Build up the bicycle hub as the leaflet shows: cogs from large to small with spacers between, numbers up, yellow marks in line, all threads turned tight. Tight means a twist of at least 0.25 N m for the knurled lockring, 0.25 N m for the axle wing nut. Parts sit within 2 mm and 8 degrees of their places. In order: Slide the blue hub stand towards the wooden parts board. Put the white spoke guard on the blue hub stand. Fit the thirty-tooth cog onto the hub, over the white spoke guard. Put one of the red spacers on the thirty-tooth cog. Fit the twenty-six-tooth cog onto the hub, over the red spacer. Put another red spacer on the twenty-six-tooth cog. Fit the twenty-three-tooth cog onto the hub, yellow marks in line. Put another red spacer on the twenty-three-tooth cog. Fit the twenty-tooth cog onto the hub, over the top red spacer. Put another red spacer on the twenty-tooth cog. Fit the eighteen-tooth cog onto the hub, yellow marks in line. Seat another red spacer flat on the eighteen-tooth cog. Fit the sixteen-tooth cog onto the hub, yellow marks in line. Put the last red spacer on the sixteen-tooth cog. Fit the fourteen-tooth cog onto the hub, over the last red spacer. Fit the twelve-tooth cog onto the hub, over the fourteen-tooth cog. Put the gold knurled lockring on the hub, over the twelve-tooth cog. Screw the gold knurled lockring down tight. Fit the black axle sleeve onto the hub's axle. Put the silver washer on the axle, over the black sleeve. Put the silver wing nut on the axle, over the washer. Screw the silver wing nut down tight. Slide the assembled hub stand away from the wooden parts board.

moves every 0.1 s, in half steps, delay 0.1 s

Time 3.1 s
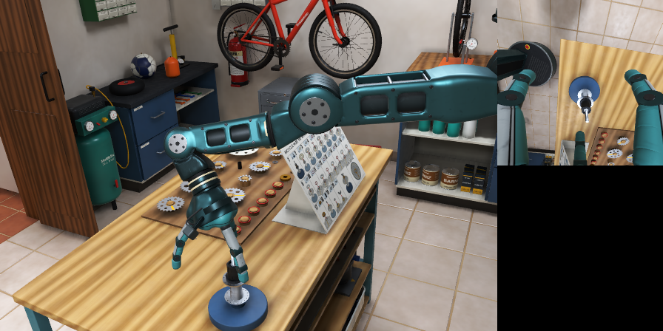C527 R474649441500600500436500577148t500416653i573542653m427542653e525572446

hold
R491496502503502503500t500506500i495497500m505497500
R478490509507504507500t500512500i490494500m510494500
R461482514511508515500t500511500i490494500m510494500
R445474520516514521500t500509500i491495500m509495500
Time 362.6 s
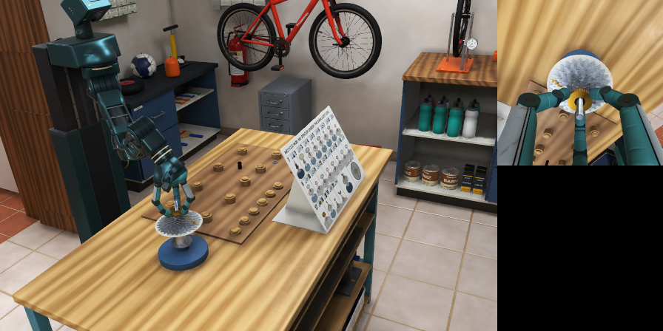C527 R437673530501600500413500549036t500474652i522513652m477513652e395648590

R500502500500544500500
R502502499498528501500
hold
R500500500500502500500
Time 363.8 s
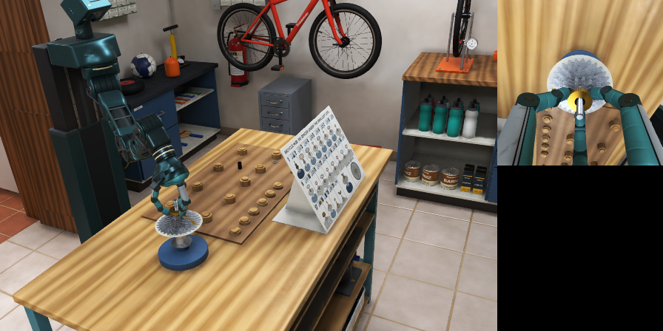C527 R437673530500600500430500572039t500473652i524514652m476514652e397650592

R500480500500496500500
R501492502i502501500
Rt500499500i502501500
hold
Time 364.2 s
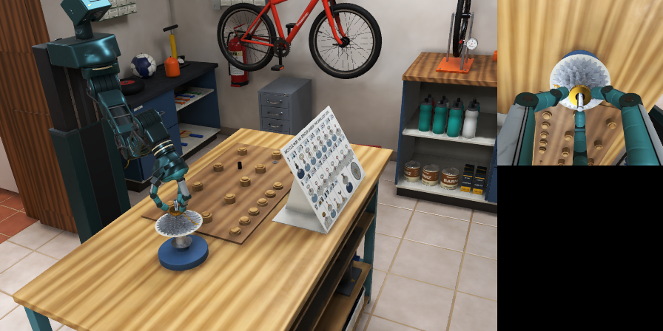C527 R437670530500600500428500570042t500471652i525514652m474515652e398648591

R500500500500496500500t500502500i498499500m502499500
R500500500500472500500t500508500i493496500m506496500
R500500500500446500500t500504500i498499500m502499500
R500500500500436500500t500506498i491495497m509495497
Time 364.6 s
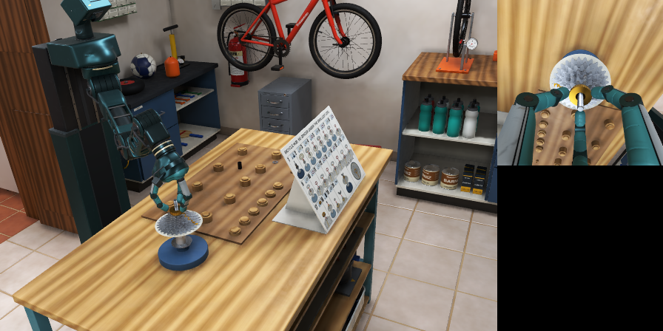C527 R437670531500600500423500563038t500473652i524514652m476514652e397648591

R500500500500434500500t500501500i499499500m501499500
R500500500500432500500t500503501i497498501m503498501
R501500502502432499500i499499502
R498498501502434499500t500504501i497498501m503498501
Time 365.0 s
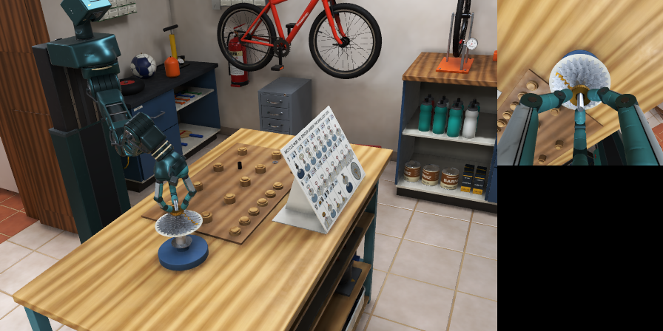C527 R437670531499600500402499519029t500477652i519511652m480511652e394642588

R497500499500440500500t500506498i493496497m507496497
R500506500499466498500t500514494i483490491m517490491
R500512500500496500500t500501500i499500500m501500500
R500510500500530500500t500496502i505503503
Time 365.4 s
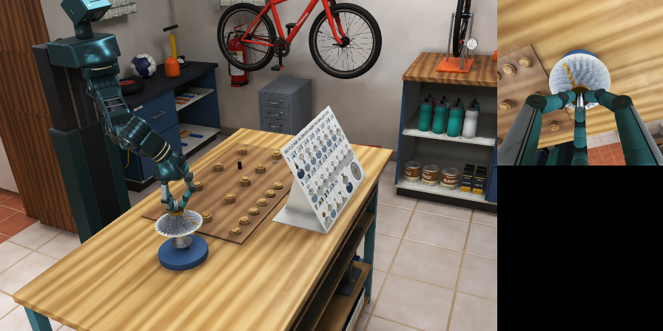C527 R437670531500600500402500479012t500485650i512507650m488507650e394631585

R503506501500556500500t500493503i508504504m492505504
R503508501500568500500t500493503
R502508499502570499500t500494502i505503502m496502502
R500510500503570501500t500494502i505503502m497502502
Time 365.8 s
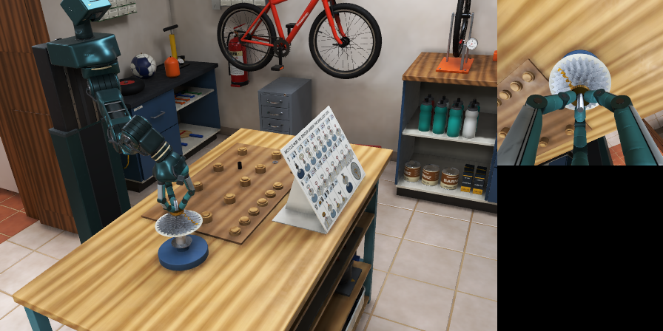C527 R437671531500600499401500512017t500483651i514508652m485509651e394641587

R500510500501568502500t500495502m497502502
R500510500501568502500
R502508499500566500500t500496502
R501504497500546500500i504502502m497502502
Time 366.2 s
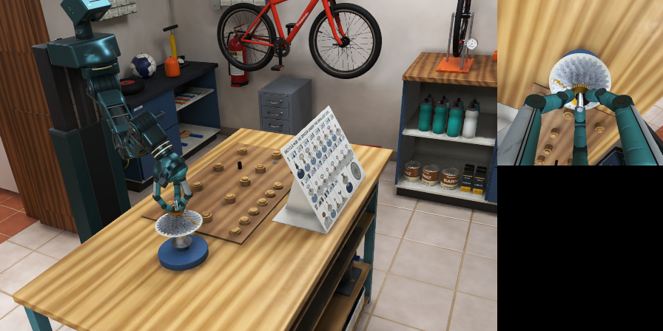C527 R437671531500600500419500558021t500481652i516509652m484509652e396648591

R501498497501516502500
R500496500501468502500t500502499
R500498500498428501500t500503499
R499500498499410498500t500503499i499500500m501499499
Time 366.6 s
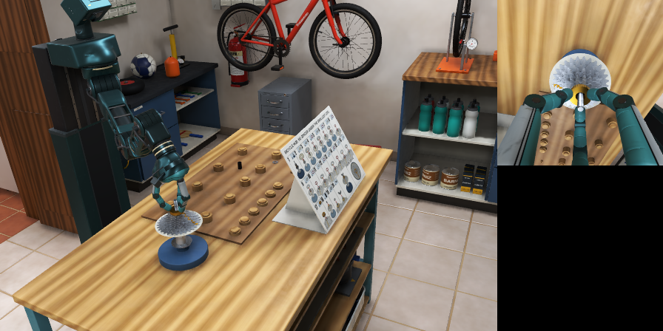C527 R437670531500600501424499565027t500478654i519511654m482511654e397648591

R500498500500406500500i497499499
R499498498500406500500m502499499
R500500500501412497500
R500504500501446497500
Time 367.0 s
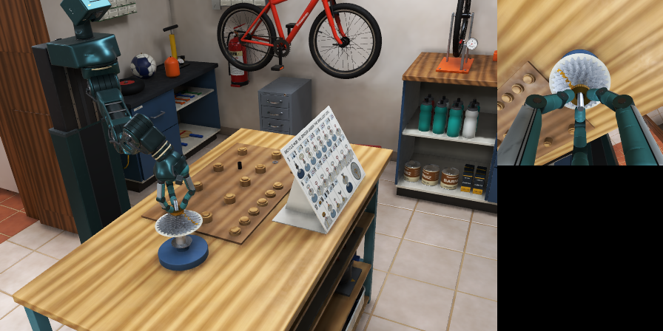C527 R437670531499600500400499502023t500481653i518510653m483510653e394638586

R500510500499488498500
R500512500500526500500
R500512500501554502500i499500500
R502512499501568502500
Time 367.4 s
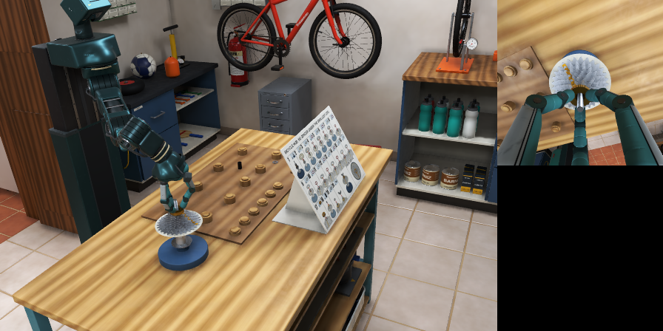C527 R437670531500600500401500486021t500481653i517510652m484509652e393634585

R502512499500570500500
R502510499500570500500
R502510499500570500500
R503510501500570500500
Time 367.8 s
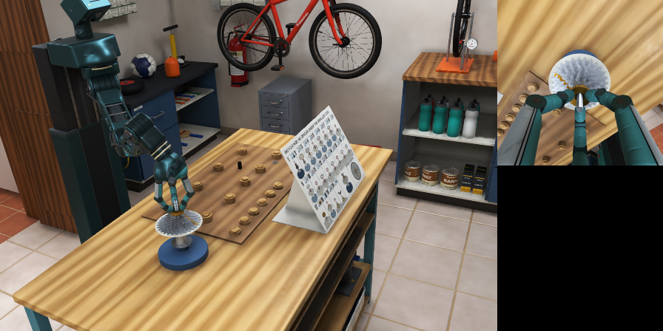C527 R437671531500600500406500535021t500480653i516509652m484509652e395644589

R503510501500568500500t500501499
R502504499500548500500
R502498499
R502496499500474500500i501501500
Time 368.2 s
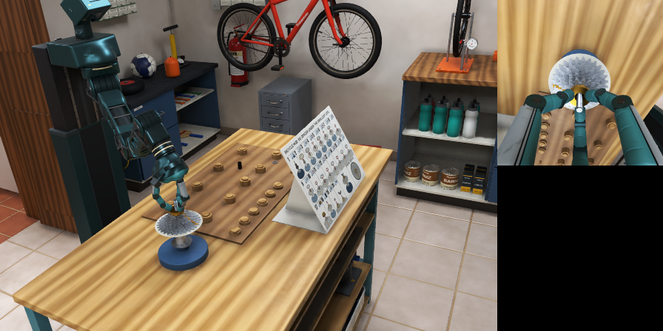C527 R437671531500600500428500570021t500480653i516509652m484509652e398648592

R500496500500432500500
R497498499499410498500
R500498500499406498500
R500500500499406498500
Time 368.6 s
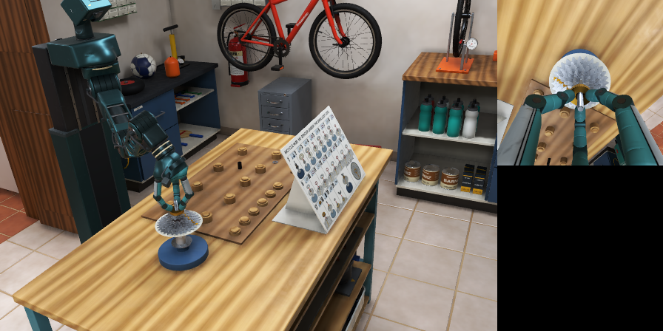C527 R437670531499600500408499538021t500481652i517510652m484509653e395644589

R502500499500410500500
R499504498500444500500
R500510500501484497500
R500512500502522499500
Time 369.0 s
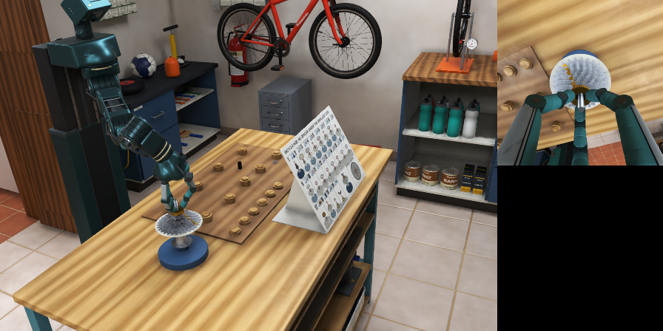C527 R437670531499600500402499480021t500481652i517510652m484509653e394631585

R500510500500552500500
R502510499500566500500
R503510501500570500500t500500501i500500501
R503510501500570500500
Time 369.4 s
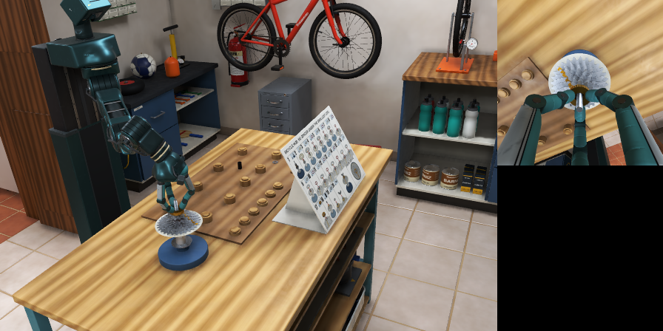C527 R437671531500600500400500509020t500481652i516509652m485509652e394640587

R503510501500570500500m498501501
R502510499501570502500
R502510499501570502500
R502506499500552500500
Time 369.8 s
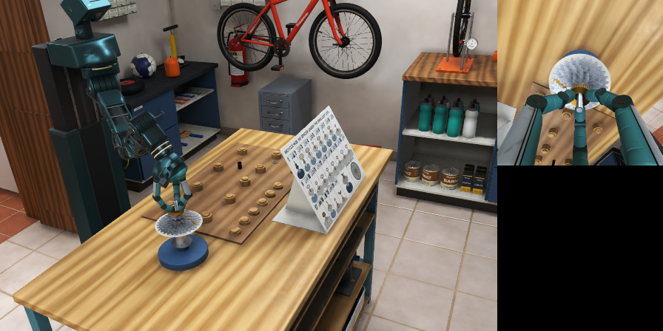C527 R437671531500600500417500556020t500482652i516509652m484509652e396647590

R503498501500526500500t500498501
R502496499500510500500
Rt500499500
Rm501500500
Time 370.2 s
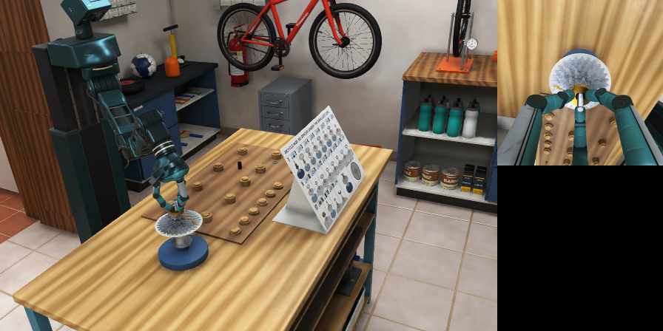C527 R437670531500600500433500574022t500481653i516509653m483510653e398648592

hold
R498500501500498500500
R500500500500470500500
R499500498500432500500
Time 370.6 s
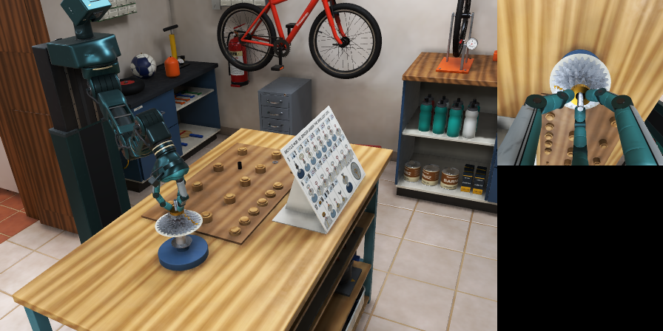C527 R437670531500600500433500574021t500481653i516509653m484509653e398648592

R499500498500412500500
R500500500500406500500
R500500500500408500500
R500500500502410499500
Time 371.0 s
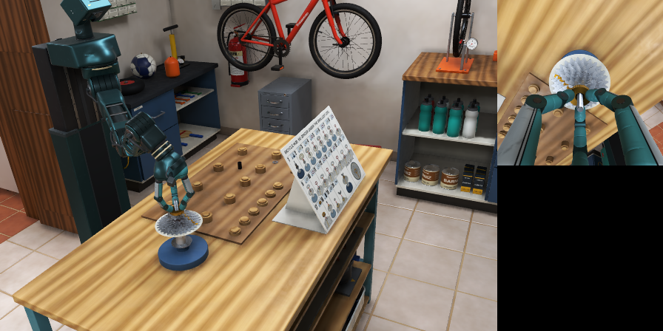C527 R437670531499600500403499524021t500481653i516509653m484509653e395642588

R500504500501440497500
R500510500499480498500
R500512500500526500500
R499512498501564502500
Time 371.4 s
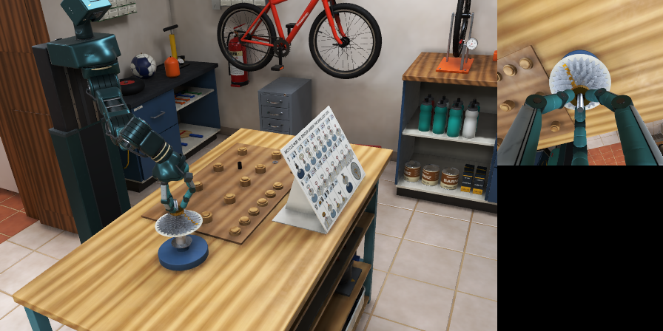C527 R437670531500600500402500481021t500481653i516509653m484509653e394632585

R500512500502584499500
R502512499500590500500i501501500
R503512501500592500500t500501499
R503510501500590500500m499501500
